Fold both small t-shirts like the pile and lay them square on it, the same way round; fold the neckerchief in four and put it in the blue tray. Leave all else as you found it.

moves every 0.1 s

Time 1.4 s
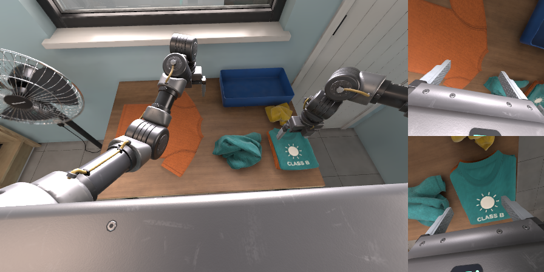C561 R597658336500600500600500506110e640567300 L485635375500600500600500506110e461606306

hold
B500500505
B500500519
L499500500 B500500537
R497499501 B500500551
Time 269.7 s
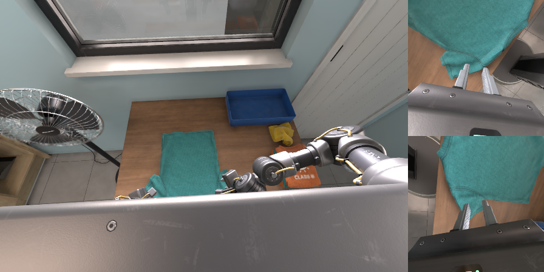C561 R525685293474593526450464579029e606609304 L450690277525591531544518412030e367611237

R495494522500489489503 L505496505494490498500
R494493524500489488500 L506496505494490498500
R492493526500489488500 L506497506494490498500
R490494527500488488500e450476533 L506497506494490498503
R488494528500488487500e447466537 L506497506494489498500
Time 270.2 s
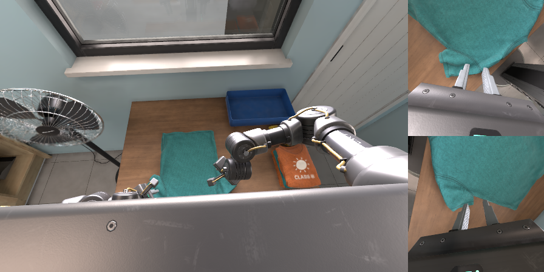C561 R520682306487596524429474566032e586603317 L453688280524593527560508420031e369613244

R487493530501488487500e446460535 L506497506494489498500
R486493530501488488500e449459529 L506498506494490498500
R485494531500488488500e454464521 L506498506494490498500
R484494532500488488500e459471513 L506498506493490498500
R482495534500488489503e461475508 L506498507493490498500
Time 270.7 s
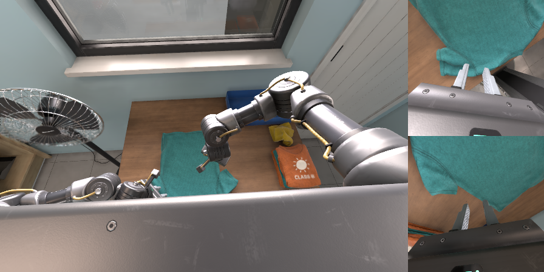C561 R514679320501597524414489551032e562585330 L456687283523595522572499431033e374615254

R481496535501488489500 L506499507494489499500
R482497534501489490500 L506500506494490499500
R483497531501490491500 L506500506495491498500
R485497527501491492500 L505500505495492499500
R488498522500493494500 L504500503496494499500
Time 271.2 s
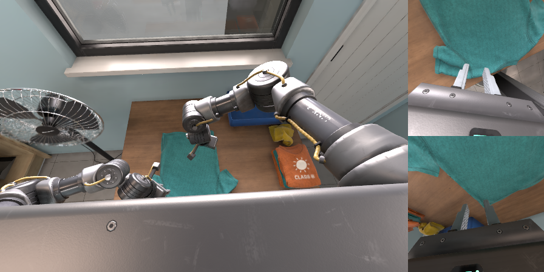C561 R504677338514595526405505532035e545578330 L459686286522596516583490445033e379617263

R491499516500495495500 L503499503497496499500
R494500511501497497500 L502500502
R496500506501498498500 L502500501499498500500
L501500500
hold
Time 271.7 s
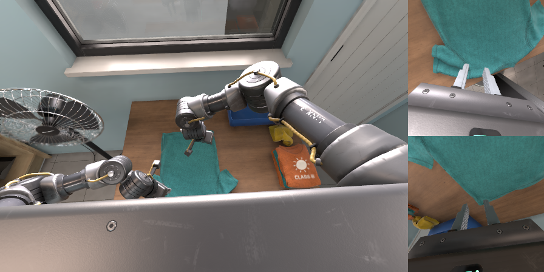C561 R502677342517595527404509528035e539577329 L460686287522596515585488449033e381617266

hold
hold
hold
B500500506
B500500519
R499500500 B500500533
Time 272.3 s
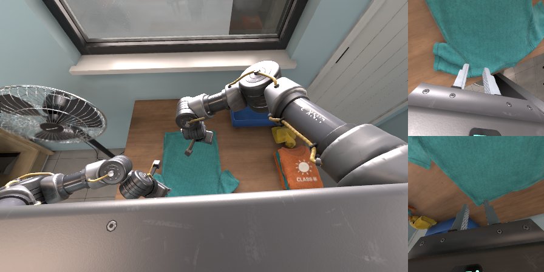C561 R502677342517595527404509528035e540577328 L459686287522596515585488449033e381617267

B500500546
L498500499 B500500556
R498499499 B500500565
B500500570
B500500571
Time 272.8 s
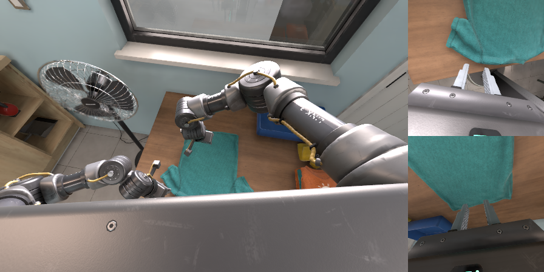C561 R501677342517595527404509528035e542577328 L460686287522596515585488449033e382617269

B500500572
B500500569
R500500500 B500500562
B500500553
B500500543
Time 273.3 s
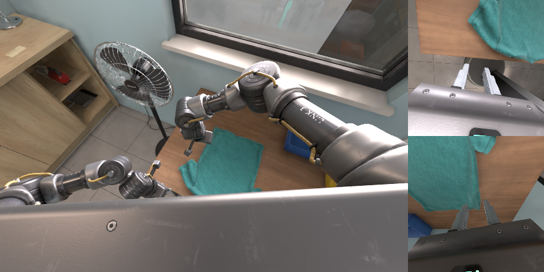C561 R502677342517595527404509528035e541577328 L460686287522596515585488449033e382617268

R502500500 B500500530
B500500516
R503500500 L502500501 B504500500
B517500481
B532499463
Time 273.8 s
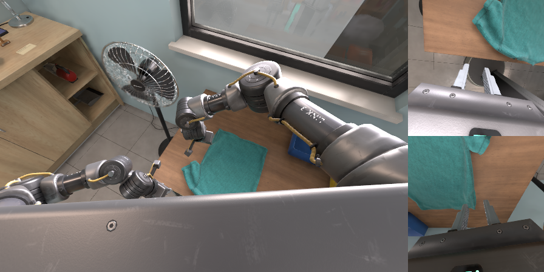C561 R502676343517594528404509528035e538578331 L460686288523596516585489449033e381617265

B542498452
R502504507 B546498450
B541498457
B527499470
B511500488
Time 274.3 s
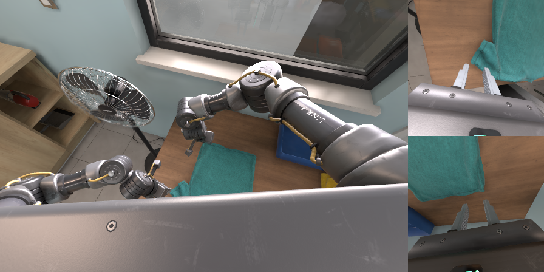C562 R502678340517595526404509528035e539577325 L460686285522596514585488449033e380617261

R498496491
hold
hold
hold
hold
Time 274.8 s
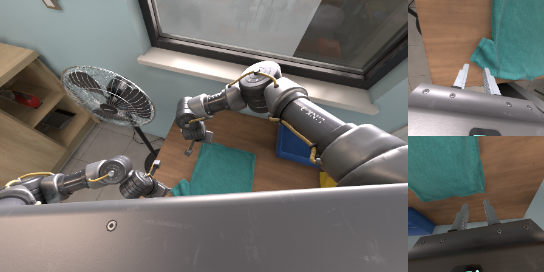C561 R502677342517595527404509528035e540577329 L460686287522596515585488449033e381617266

R501501503
hold
L499499496
hold
hold
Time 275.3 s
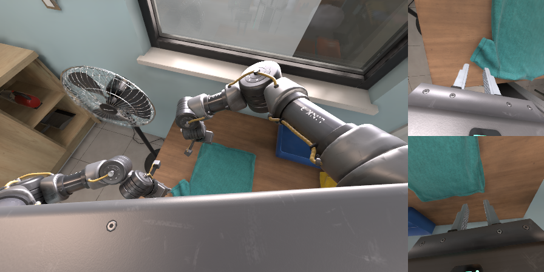C561 R502677342517595528404509528035e540577330 L460686287522596515585488449033e381617267

R499505502 L501503502
R497509502 L501505501500499500500
R495516501501500499500 L501509499500498500500
R493522501501500498497 L500513499499498500500
R492527502 L501517500499497499500
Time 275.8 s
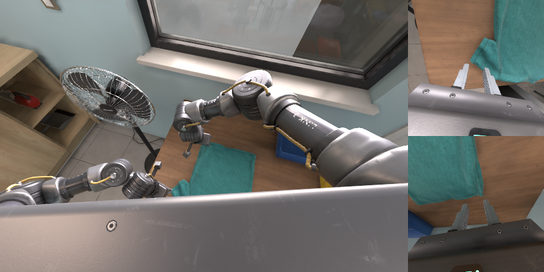C561 R499685343519594528405510528035e536582326 L460691287522596515586488451033e381618264

R494528505501500499500 L502518502500497499500
R496528505501500499500e491525484 L502519501500497500500
R497528504501500499500e494528482 L502520501499497500500
R499528502501500499500e494528481 L503521500
R500528503e494525480 L503521501500498499500
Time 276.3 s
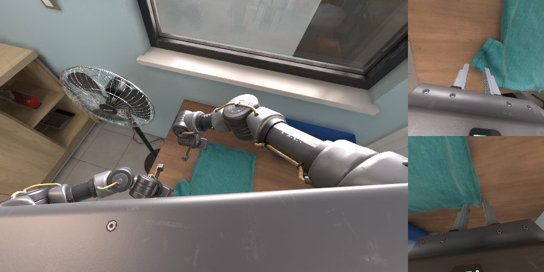C561 R498699345521593529405512529032e530594317 L461701288522597514588487455033e383621259

R501528504e494523480 L503522500
R502526504e494521482 L503522501
R502521504e495516485 L502518501
R502513503e498511490 L501512501
R501506502 L501506500
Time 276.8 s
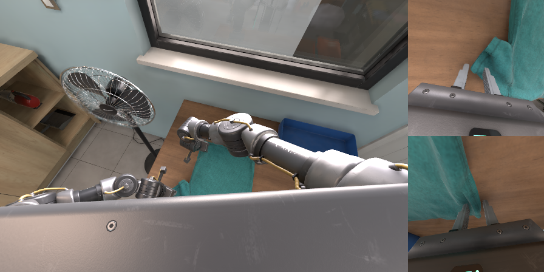C561 R499710346521593529405512529032e527603309 L462710288522596515589486456033e386624257

R501502500
hold
hold
hold
R500501501
R501502501 L500501500
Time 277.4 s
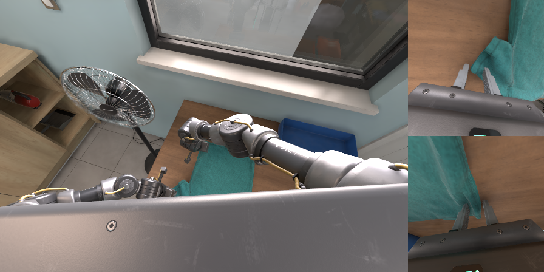C561 R499710347521593529405512529032e528604308 L462710288522596515589486456033e386624257

R501502500 L501502500
R501502500 L501503500
R501503501 L501502500
R501503501 L502502500
R502502500500500500494 L503502499500500500494
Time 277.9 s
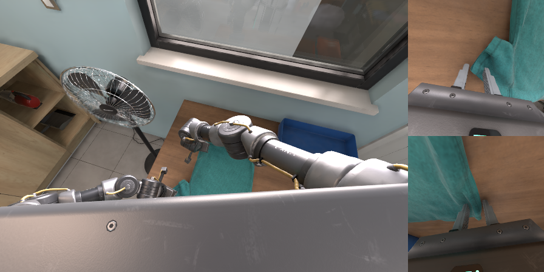C561 R499711347521593529405512529031e527605308 L463711288522596515589486456033e387624257

R503502500 L503502499
R504502500500500499488 L504501499500501500488
R504502500 L505501498
R504502500500500500495 L504501499500500499495
R505502500 L503501499
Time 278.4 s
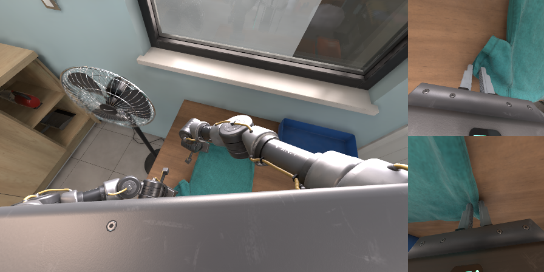C561 R500711347520593530405512529015e528605308 L464712288522596515589487455016e388625257

R505502500500500500495 L503501499499500500494
R505502499
R505502499500500499497 L503501500500500500497
L504501500
R503502500499500500495 L503501499500500500495
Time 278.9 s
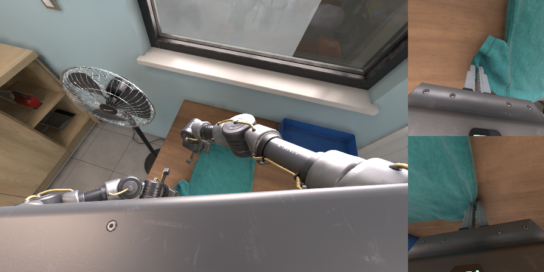C561 R501711347521593530405512529006e530605309 L465712287522596515589487456006e389626257

hold
R501502500500500500500
R501502500
L500502501
hold
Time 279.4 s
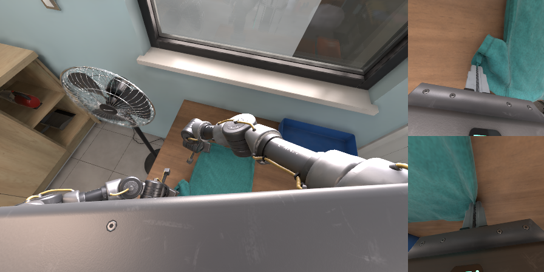C561 R502711347521593530405512529003e530605310 L466712287522596515589486456002e389626257

R501503500
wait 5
R501502500
hold
hold
R501503500
hold
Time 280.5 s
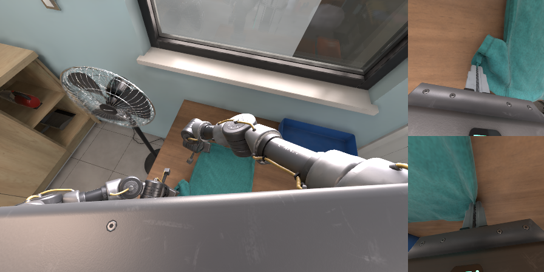C561 R502711347521593530405512529003e530605310 L466712287522596515589486456002e389626257

hold
hold
Le503506487
Le506510475
Le509512468
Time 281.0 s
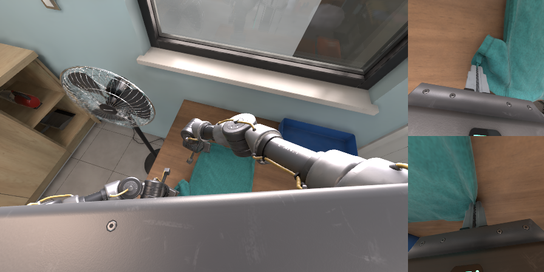C561 R502711347521593530405512529003e530605310 L466712287522596514588486455002e390628252

Le511511468
Le513511467
L500502501e516511468
Le518510468
Le520509469
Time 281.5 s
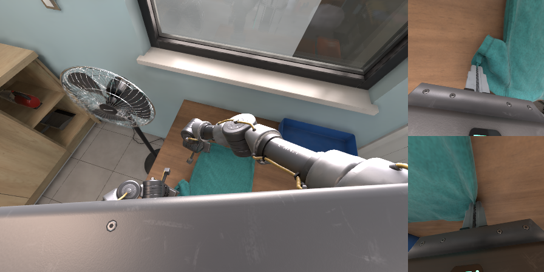C561 R502711347521593530405512529003e530605310 L466712287523596514588486455002e397633237

L500501501e519508472
R501502500 Le512505482
L500499500
R502500500500500502500 L500495500501500501500
R502499500500500503500 L501492501
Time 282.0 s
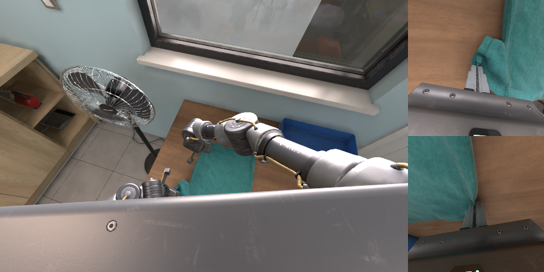C561 R502711346520593530405511529003e532605310 L466710287522596515588487455002e403635229

R502497500500500503500 L502489500501500502500
R501495500500500504500 L504487499
R502494500500500505500 L505485498501500503500
R503494499500500506500 L507484498501500503500
R504494499500500506500 L511484497501500503500
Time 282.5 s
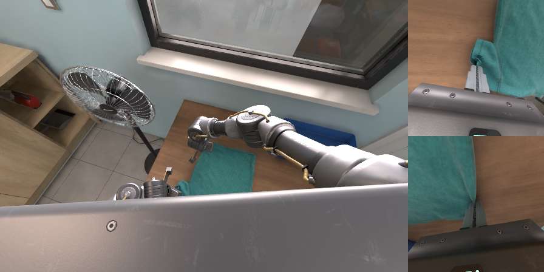C561 R503708346512595530404503529003e541603316 L468703286518597517589491455002e404636228

R505494499500500505500 L514484497501500503500
R505494499500500505500 L516484496501500503500
R505494498500500506500 L517486495501500503500
R506495498500500506500 L519488494500500503500
R506495499500500506500 L520489495500500503500
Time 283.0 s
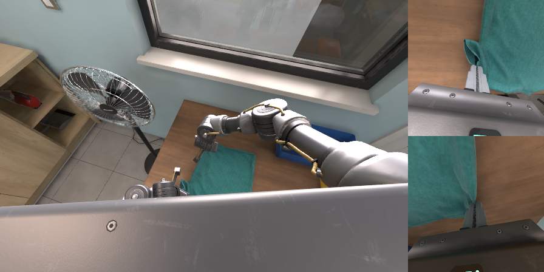C561 R506706345503595530404494529003e553601320 L477696284513598518589496455002e411638227

R507496499500500505500 L520490495501500503500
R507496498501500505500 L520492495501500503500
R507497498501500505500 L520493494501500503500
R506497498500500505500 L521493493
R507497498500500505500 L521494493501500502500
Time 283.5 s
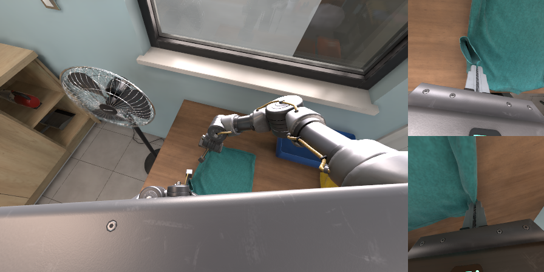C561 R509704344495595531405486529003e563600322 L487692281509598519589501455002e415639235

R507497498500500505500 L522496494500500502500
R507498498501499505500 L522498494500500503500
R507499498501499505500 L522500494500500503500
R508500498500500505500 L522501494501500503500
R507500498500500505500 L522502494501500503500
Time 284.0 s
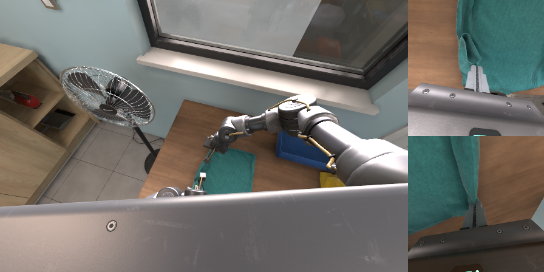C561 R513703344487594531407478528003e572599323 L498691278504598521589506455002e423640243

R507500498500500505500 L522502494501500502500
R507499498501500505500 L521502493501500502500
R507499498501500505500 L521503493501500502500
R507500498501499505500 L522504494501500503500
R507501498500499506500 L521506494500500503500
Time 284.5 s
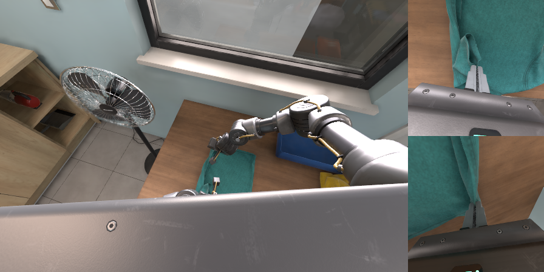C561 R516703343479592532409470527003e581598322 L509693275499597522589511455002e434640251

R507503499500499506500 L520508494500500503500
R506503498500500506500 L519511494501500503500
R506504498501500506500 L518513495501500503500
R504504498501499506500 L514514497501500503500
R504505499501499506500 L511514497501500503500
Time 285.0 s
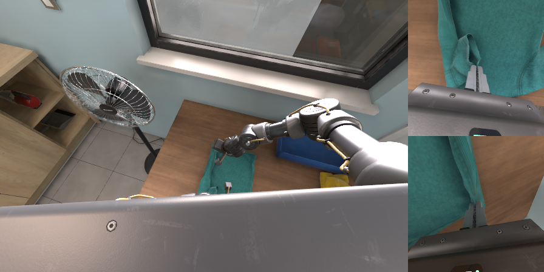C561 R519705342469590532412460526003e588599320 L518699273494597524588517456002e445639256

R502504500501500506500 L507514497501500503500
R502504500501500505500 L505513498500500502500
R501503500500499504500 L503511499500500502500
R500503499500499503500 L502509499
R500502500500500503500 L501506499
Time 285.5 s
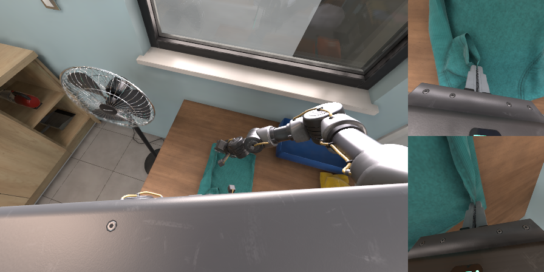C561 R519706342463587532415454525003e592601317 L520705272490597524588520456002e450638259

L500504500
R501501500 L500502500501500501500
R500500500
R500500500
hold
hold
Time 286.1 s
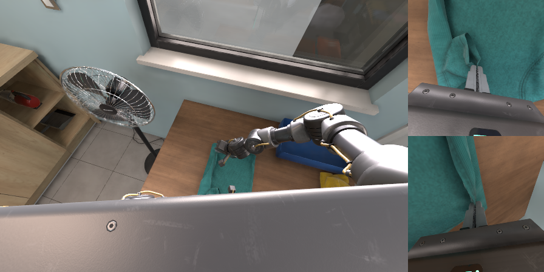C561 R520707342462586533415453526003e592602317 L520706272490596525587521456002e451638259

R501500500 L501500500499500499500
R502500499501500502500e502499500 L503500499
R504500499501500503500 L505500498499500498500
R505500499502500504500 L507501497499500497500
R505501498502500504500 L508501498499500496500
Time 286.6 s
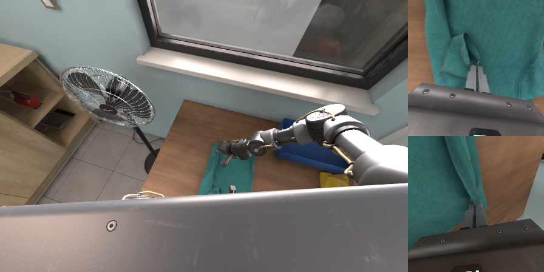C561 R521707341459584534417449525003e594602316 L522706271493597523588517456002e451638259

R505501498502500505500 L508501498499500496500
R505501498501500504500 L507501498499501496500
R505501498501500504500 L505501498499501497500
L503500499
hold
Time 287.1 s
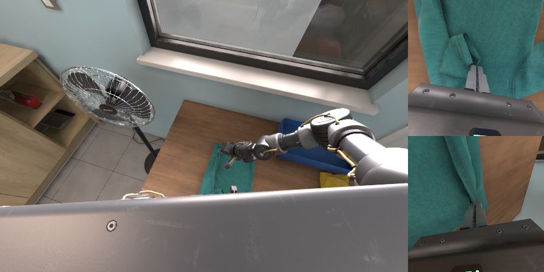C561 R523707341454581536421444524003e598603313 L525707271498597522588512455002e451638260

hold
hold
hold
R500500500500500500519 L500500500500500500516
hold
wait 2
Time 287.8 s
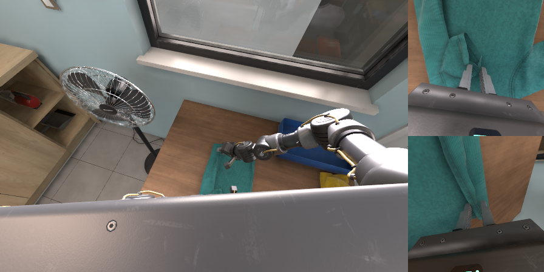C561 R523707341454581536421444524022e598603313 L525707271498598522588512455018e451638260

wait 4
R501499500 L501500499
R504499501 L504499498
R507499502 L507499498
R510499503 L506499498
R510499504
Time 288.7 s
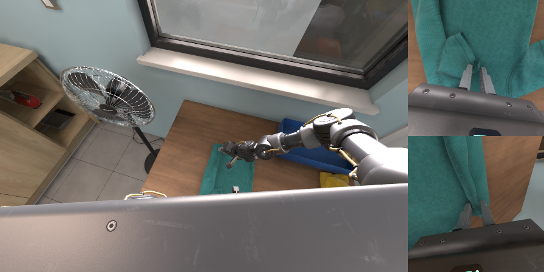C561 R526707341454581536421444524022e600602313 L527706270498598522588512455018e453637259

R506499503 L501500499
L500500500
hold
R500500499
hold
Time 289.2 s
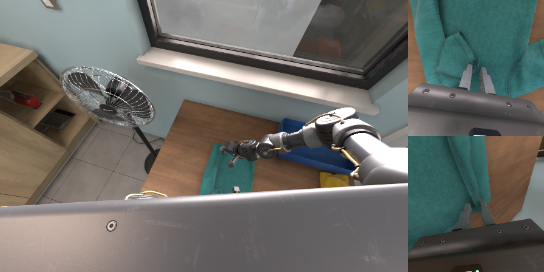C561 R527707342454581536421444524022e601602313 L527706270498598522588512455018e454637259

hold
R502500501500500499500 L500499500500499499500
R503500502499500498500 L501498500499499497500
R506501504499500496500 L502497499498500495500
R508501505498500495500 L502496499498500493500
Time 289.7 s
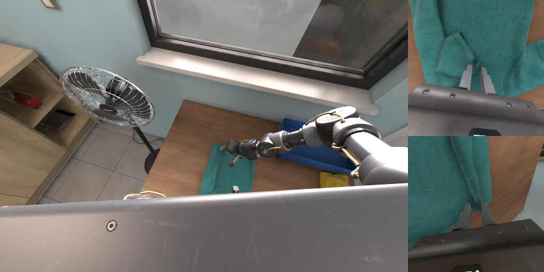C561 R529707343456583535419447524022e601601314 L528706270501598521589508455018e452638259

R511501504498500494500 L503495499498500492500
R512501503498500493500 L503494499498499492500
R512501501498500494500 L503493499498500493500
R511500500498500494500 L502492499498500494503e490501502
R510499498499500495500 L500491501499500495500
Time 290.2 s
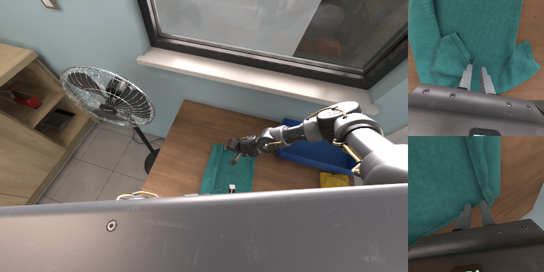C561 R534707344465588532414456526022e601598316 L529702269514598518589496456021e446638259

R509497498499500496500 L500490502499500496500
R508496497499500496500 L498489503499500497500
R507495498499500497500 L496489503499500498500
R505496498499500497500 L496490503499500498500
R503497499 L497493502
